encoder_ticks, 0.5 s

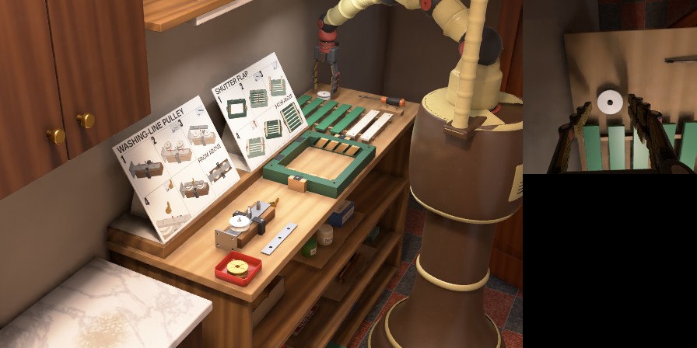R joints 17 64 18 43 0 54 -120, 792 -228 50, 0 0 -100, -98 -22 0, 74. Torso joints 408. Base. Camera -840 1986 1148, 58 -65 -49, -74 -67 1
2240,2782,2255,2541,2053,2658,685,74,408,0,0,2048

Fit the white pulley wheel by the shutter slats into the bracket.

2242,2810,2251,2524,2054,2653,682,36,408,0,0,2048
